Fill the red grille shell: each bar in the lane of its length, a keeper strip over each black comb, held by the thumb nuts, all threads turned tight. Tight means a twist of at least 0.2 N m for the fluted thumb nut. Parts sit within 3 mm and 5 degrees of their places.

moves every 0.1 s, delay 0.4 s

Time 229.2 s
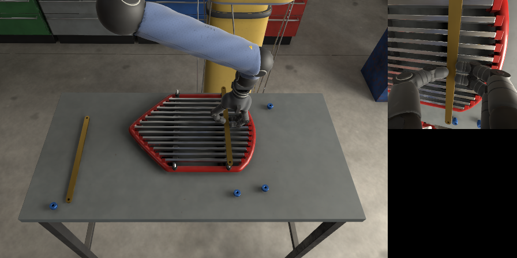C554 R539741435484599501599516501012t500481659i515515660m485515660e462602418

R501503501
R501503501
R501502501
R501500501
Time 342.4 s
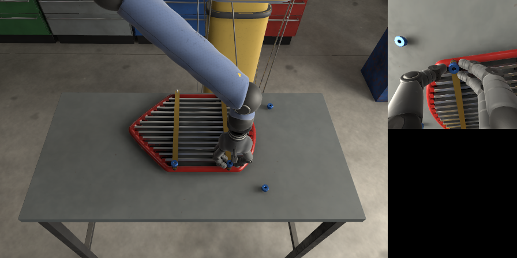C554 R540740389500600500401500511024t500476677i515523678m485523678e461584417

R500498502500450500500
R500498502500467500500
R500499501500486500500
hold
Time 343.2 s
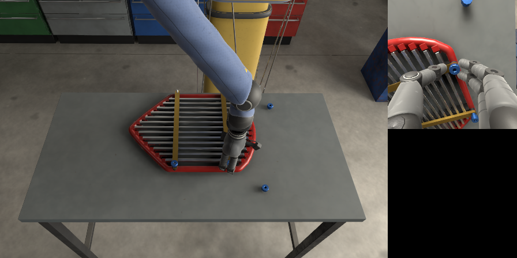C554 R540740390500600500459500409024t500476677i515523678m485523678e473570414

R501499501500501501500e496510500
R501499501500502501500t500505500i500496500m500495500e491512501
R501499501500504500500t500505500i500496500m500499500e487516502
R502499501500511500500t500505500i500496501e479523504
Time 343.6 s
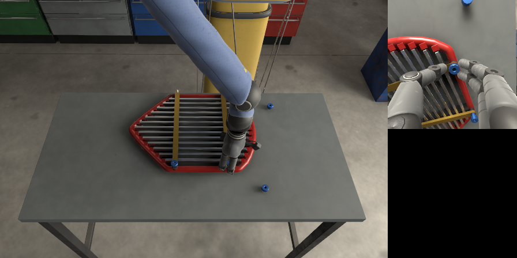C554 R539740390500600500459500409024t500476677i515523678m485523678e473570414

R502499501500520500500t500501500i500501501m500499500e477527505
R501499501499533500500t500510496i500493497m500489497
R501499500499545500500t500520490i500484493m500481493
R502499500500551500500t500528485i500478490m500476490
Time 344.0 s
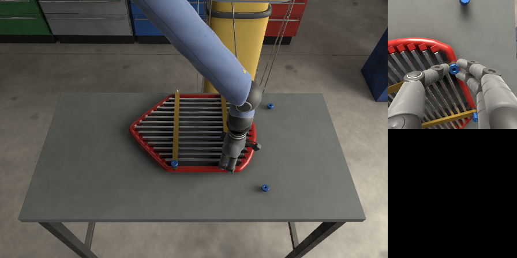C554 R539740390500600500455500411014t500482677i515519678m485520678e470573415

R501499500500552500500
R501498500500552500500t500527485i500478490m500477490
R501498500500552500500e489519505
R500498500500552500500i500479491
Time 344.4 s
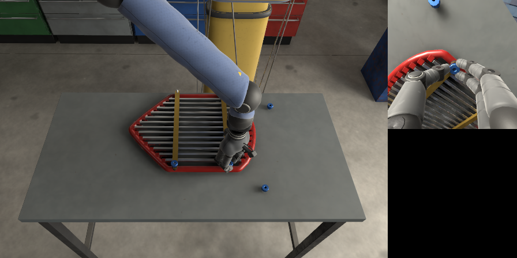C554 R540740390500600500416500445010t500484676i515517678m485517678e461583417

R500498501500552500500
R500498501500552500500
R499499502500551500500
R499498502500551500500e492518506
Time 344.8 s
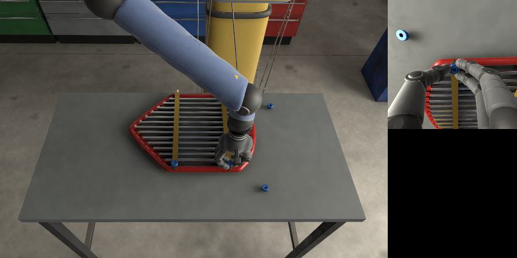C554 R540741389500600500402500518009t500485676i515516677m485517678e456592419

R500498502500552500500
R500499502500551500500
R500498503500547500500e495511504
R500498503500544500500e497504502
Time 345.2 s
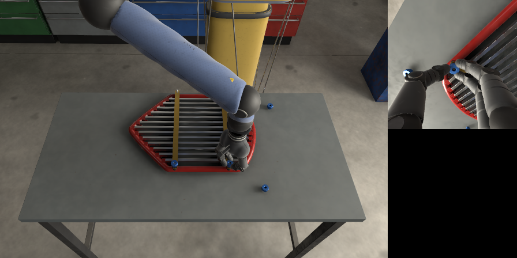C554 R539741388500600500441500581009t500484676i515516677m485516678e451601422

R500499503500546500500
R500498503500548500500
R501498503500535500500
hold
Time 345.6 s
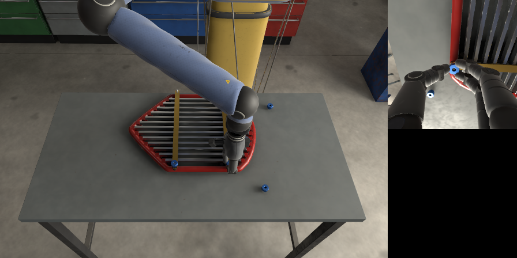C554 R539741388500600500509500600009t500484676i515515677m485516678e449607424

R502498503500503501500
hold
hold
R501498503500517500500e498504502
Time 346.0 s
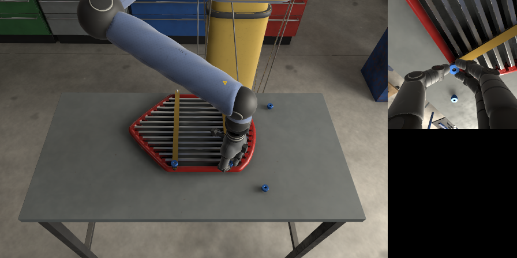C554 R538741388500600500560500580009t500484676i515515677m485516678e447611426

R501498503500535500500
R501498504500545500500
R501499504500546500500e496513505
R501498503500532500500e498508503
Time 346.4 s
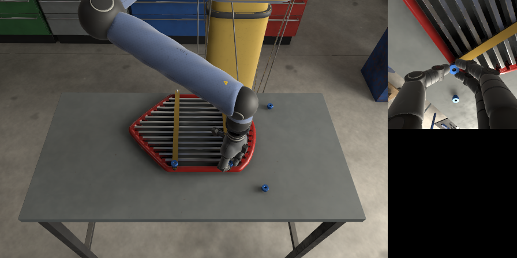C554 R538741388500600500563500578009t500484676i515515677m485516678e447612426

R502498503
hold
hold
R502498503500518500500e501494498
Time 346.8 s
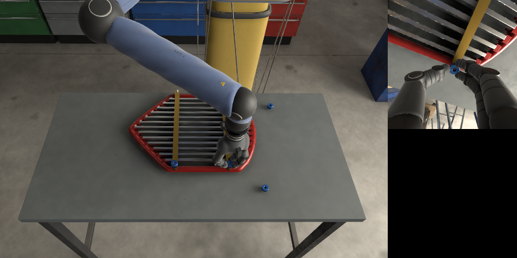C554 R538741389500600500596500527009t500484676i515515677m485517678e445616427

R502498503500536500500e501495498
R503498504500546500500
R503498503500547500500e498511504
R502498501500533500500i500485493m500473489
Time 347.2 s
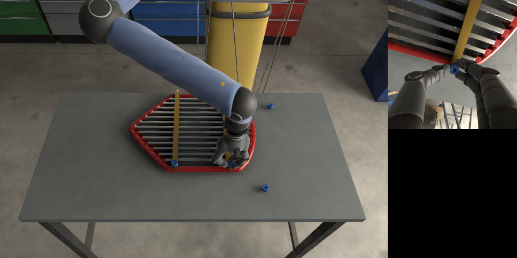C554 R538741389500600500598500520010t500484676i515515677m485517678e445617428

R501498499500514500500
Rt500526487i500489495m500471488
hold
Rt500521490i500492496m500477491
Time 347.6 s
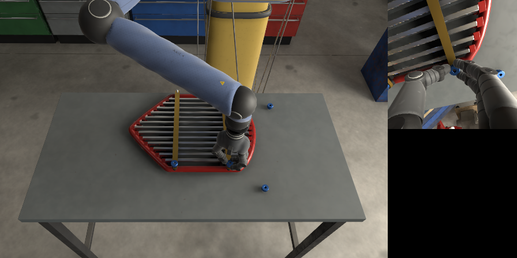C554 R538741390500600500591500459007t500485675i515510676m485520678e445618428

Rt500508497i500497499m500491497
Rt500499500i500501500m500501500
Rt500498500i500502500m500502500
Rt500497500i500503500m500502500
Rt500497500i500505500m500503500
R501498498t500493500i500513501m500505499
Rt500493500i500516502m500505499
Ri500518503m500503499
Rt500497501i500509502m500498500
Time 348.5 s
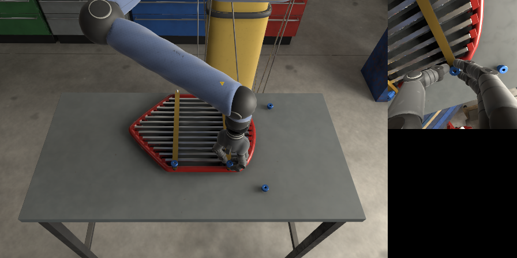C554 R538741390500600501589500454012t500482676i515511676m485523679e445619429

Ri500501501
Ri500497500e501496498
Re501491497
R501496501i500498500e502489496
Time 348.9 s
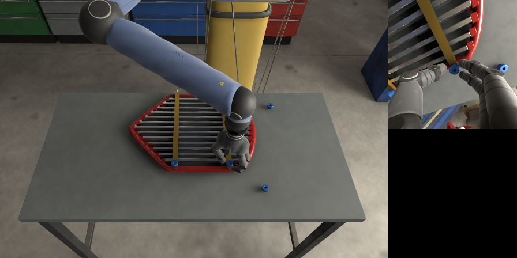C554 R538741390500600501589500454029t500475676i515525677m485528678e445619428

R502494501e501489497
R501492501e500492498
R501489501500499500500e498492499
R503486500500491500500
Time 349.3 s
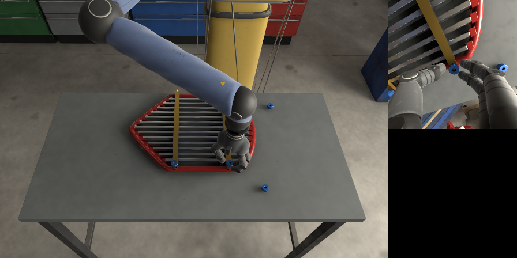C554 R538741390500600500589500454030t500473677i515526678m485525678e445617428

R507482498500480500500
R511486495500468501500
R514493494500459501500e516486490
R515497493500455500500e517486490
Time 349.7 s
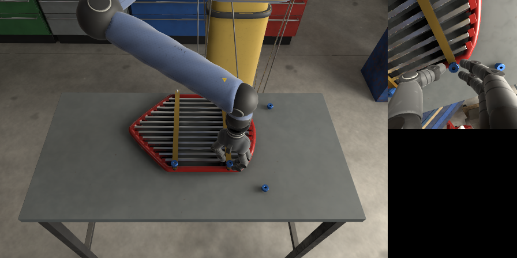C554 R538738390500600500589500455029t500473677i515525678m485525678e445612426

R515497492500454500500e518486490
R514498492500454500500e520487490
R515498493500454500500e519488491
R514498493499455500500e517495493
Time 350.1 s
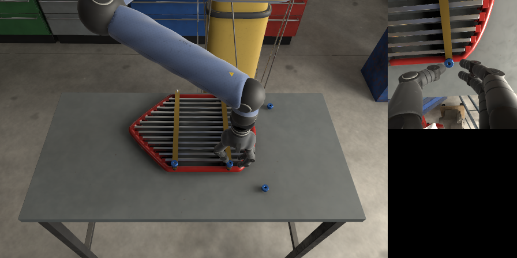C554 R542733388500600500600500496029t500473677i515525678m485525678e449606423

R514499494499455500500
R514499493500455500500
R515499493500454500500
R515498493500454500500
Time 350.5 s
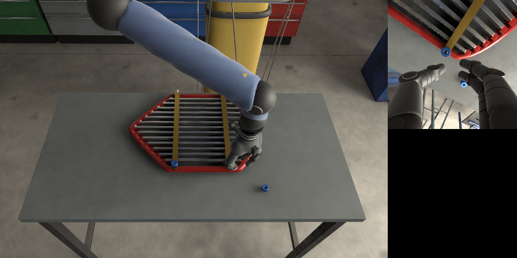C554 R548733384500600501581500559029t500473677i515525678m485525678e457600419

R515498493499454500500e523484492
R515498493499454500500e525482492
R515498493499453500500
R515498493500453500500
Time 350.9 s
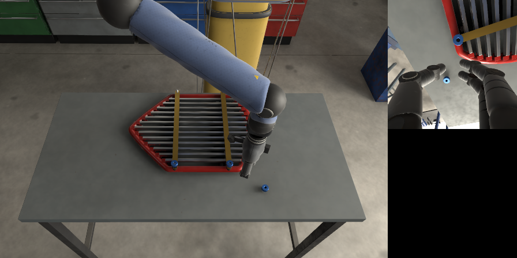C554 R554733381500600501527499596029t500473677i515525678m485525678e465596416

R514498492500454500500
R515498493500454500500
R514498493499454500500
R515499493499454500500e530482496
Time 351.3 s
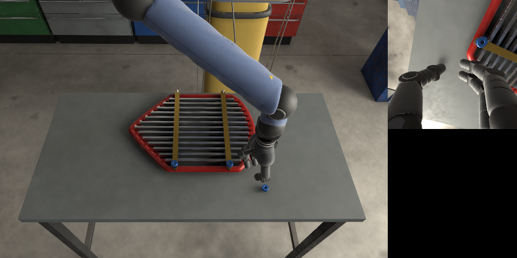C554 R560733377500600500460500592029t500473677i515525678m485525678e475589413

R515501493500454500500e532485497
R515508493500456500500e521508497
R512518494500459500500e513524498
R507523496499472500500e508529499
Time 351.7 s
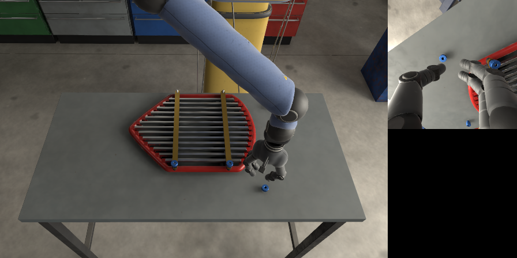C554 R565733374500600500411500546029t500473677i515525678m485525678e485582411

R504527500499486500500e503535500
R502516500e499525501
R501507501500499500500e500514501
hold
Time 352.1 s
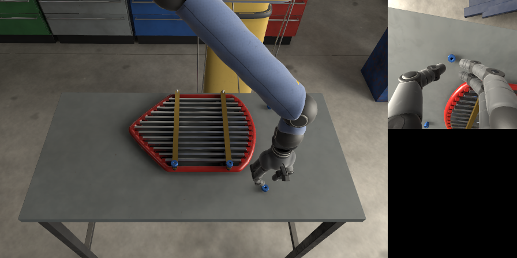C554 R571737370500600501401500484029t500473677i515525678m485525678e495582410

R501498502
hold
hold
hold
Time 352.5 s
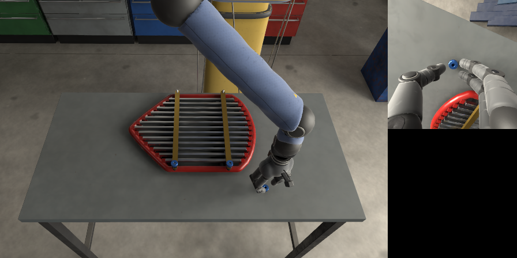C554 R572745370500600500404500471029t500473677i515525678m485525678e496591410

hold
R500498501
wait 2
R501499501
R501502501
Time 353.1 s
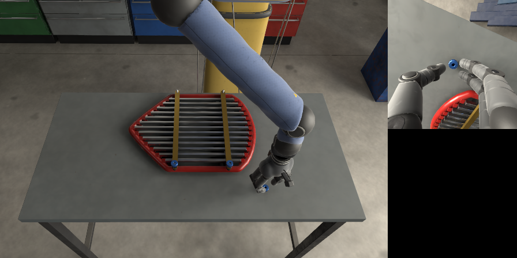C554 R572745370500600500404500471029t500473677i515525678m485525678e495591410

R502509501
R502515501
R501515500
R500511500
R501506501
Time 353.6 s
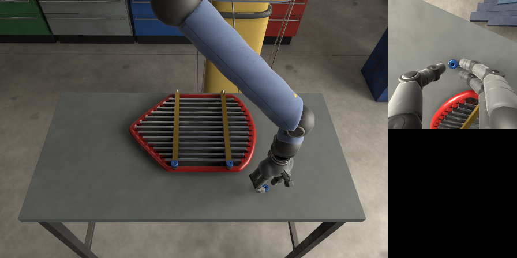C554 R572745370500600500404500471029t500473677i515525678m485525678e495591410

R501503502
hold
hold
hold
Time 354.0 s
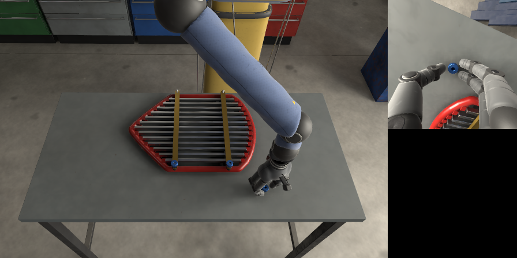C554 R572751369500600501404500471029t500473677i515525678m485525678e497596411

Rt500505500i500495500m500495500
R501499500
Rt500505500i500495500m500495500
Rt500505500i500495500m500495500
Rt500505500i500495500m500495500
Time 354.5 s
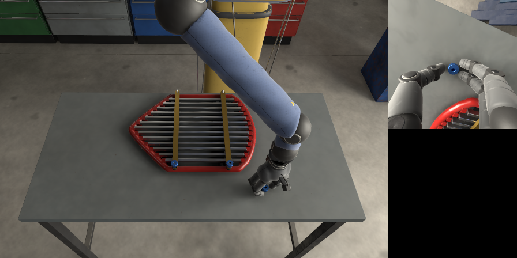C554 R572752370500600500404500471029t500473677i515525678m485525678e497597411

Rt500502500i500495500m500499500
Rt500499500i500495500
Rt500510496i500494497m500493497
Rt500520491i500488494m500485494
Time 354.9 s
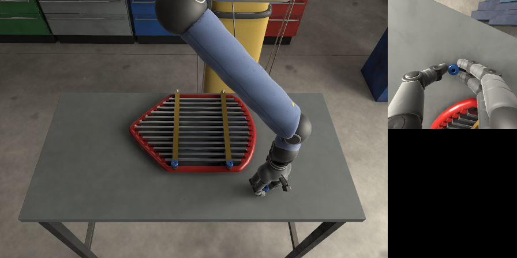C554 R572752369500600500404500471017t500479677i515519678m485520678e497597411

Rt500522490i500486494m500483494
Rm500483494
Rt500519492
Ri500486494
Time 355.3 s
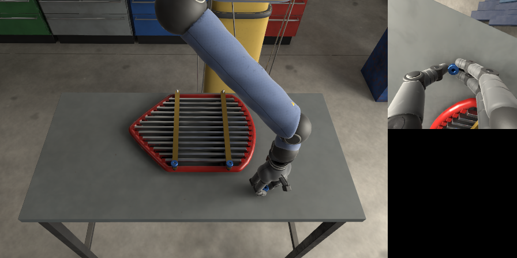C554 R572752369500600500404500471013t500481677i515515678m485518678e497597411

hold
hold
hold
R501497501
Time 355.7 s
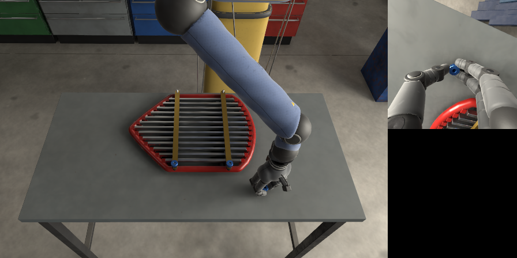C554 R572752369500600500404500471010t500484676i515515678m485517678e497597411

R501493501
R500482502
R500471505500499500500
R497462514500495500500
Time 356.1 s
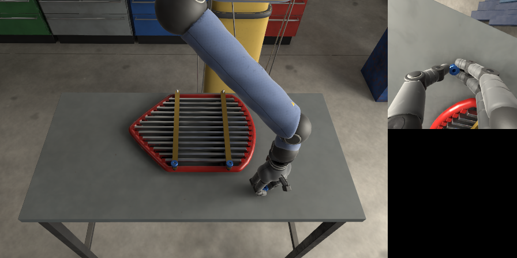C554 R572752369500600500404500471010t500484676i515515677m485517678e497597411

R494461527500491500500t500520491i500485494m500482493
R490469540500487500500
R487481549501485501500t500522489i500483492m500480491
R486492554501483501500t500525487i500481491m500478490e476495504
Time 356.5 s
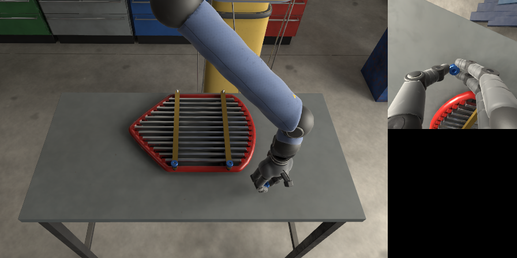C554 R572744371500600500405500470010t500484676i515515677m485517678e495592410

R486497555501482501500t500526487i500480491m500477490e472506504
R485500556501482501500
R486499555501482500500
R485502557501482500500t500524488i500482492m500478491e478509505
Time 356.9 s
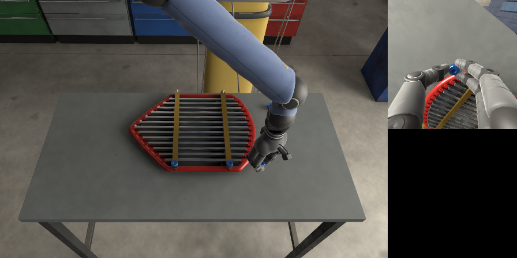C554 R566733388500600499412500452009t500484676i515515677m485517678e486579411

R486499556500482500500t500519491i500485494m500482493e474515506
R485499556501482501500t500522489i500483493m500480491e480513504
R485499555501482501500t500525488i500481492m500478491e488506502
R486500555501482501500t500524488i500482492e493503502
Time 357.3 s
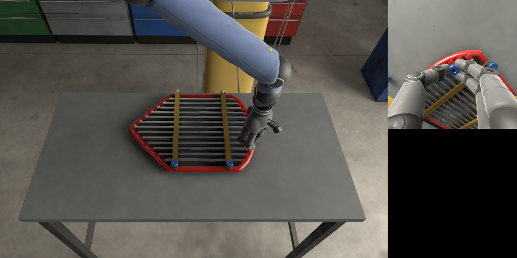C554 R560733411500600500428500431009t500484676i515515677m485517678e476579413

R486500556501482501500t500519492i500486495m500483493e495504501
R486499555500482500500t500518492
R486499555500482500500t500519491i500485494m500482493
R485499556501482501500t500518492i500486494m500483493e492520503
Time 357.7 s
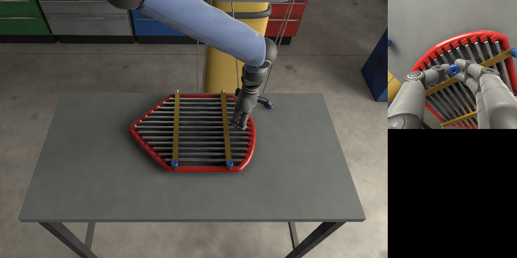C554 R553733434500600499448499414009t500484676i515515677m485517678e468583415

R485500555501482501500t500520491i500485494m500482493e488529505
R486501553500483500500t500521490i500484493m500481492e490530505
R487502549500484500500t500522489i500483492m500480491e488537508
R491505539500487501500t500522490i500483493m500480492e490537507
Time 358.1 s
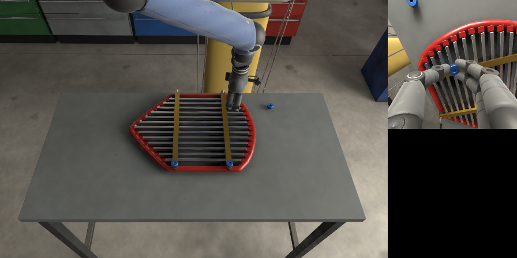C554 R546732457500600499473499404010t500484676i515515677m485517678e467586415

R494507527500491501500t500520491i500485494m500482493
R498505514t500522490i500483493m500480492
Rt500518492i500486494m500483493
hold
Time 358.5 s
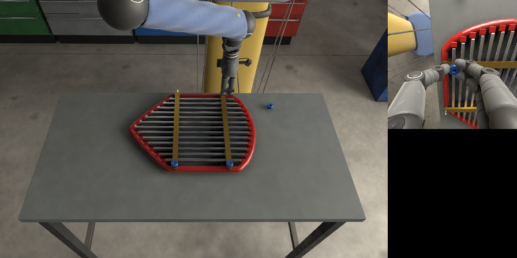C554 R540733478501600499497499400009t500484676i515515677m485517678e464599417

hold
R500501502501494501500
R500502502502489501500
R501502502501492500500
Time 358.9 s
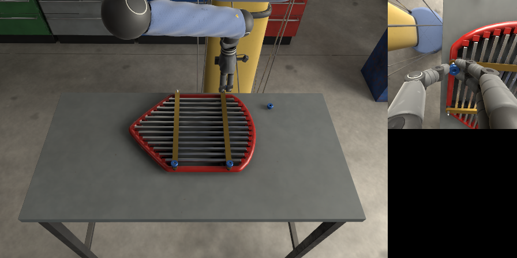C554 R539735483500600499503499400010t500484676i515515677m485517678e464606418

R502502501500497500500t500521490i500484493m500481492
R501502501t500520491i500485494
R501502501t500518492i500486494m500483493
R501502501
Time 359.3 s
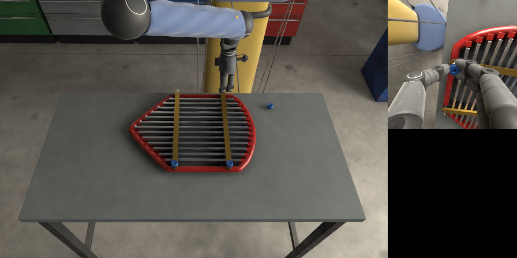C554 R539736483499600501512501401010t500484676i515515677m485517678e464606418

R501502501
hold
hold
hold
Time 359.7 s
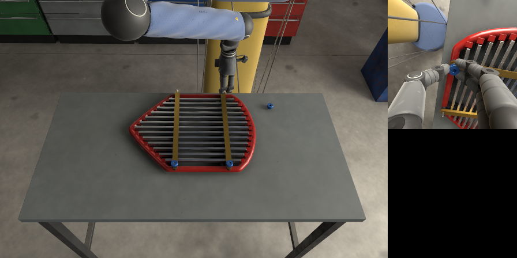C554 R539737483499600501513501401010t500484676i515515677m485517678e463607418

R501501501
R501503501
R501504501500501500500
R501503501499503500500
R501501502499511500500
